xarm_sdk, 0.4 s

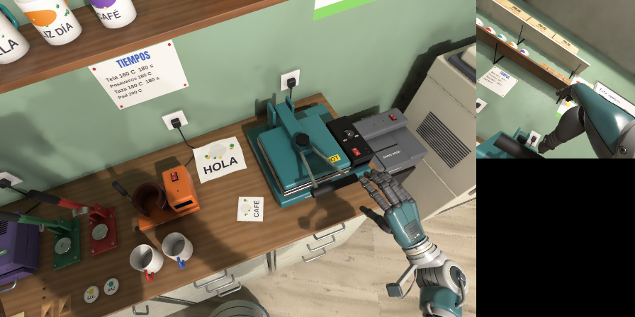R 243 -534 321, 93 17 -33, 33 6 94, 96, tips 15 -12 123, 21 106 124, 4 106 125, -13 107 122, -28 104 102. Camera 79 -231 951, 52 -7 -85, -33 -94 -12
arm.set_servo_cartesian([243.1, -534.2, 320.7, 109.4, 0.0, 100.1])
arm.set_gripper_position(850)
arm.move_thumb(15.0, -12.1, 123.1)
arm.move_index(21.1, 105.7, 124.2)
arm.move_middle(4.0, 106.4, 125.3)
arm.move_ring(-12.5, 106.7, 121.6)
arm.move_little(-28.1, 104.4, 102.2)

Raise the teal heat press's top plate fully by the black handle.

arm.set_servo_cartesian([237.6, -537.0, 306.8, 111.8, -0.2, 99.1])
arm.move_thumb(14.9, -12.0, 123.1)
arm.move_index(21.1, 105.6, 124.3)
arm.move_middle(3.9, 106.3, 125.3)
arm.move_ring(-12.6, 106.7, 121.6)
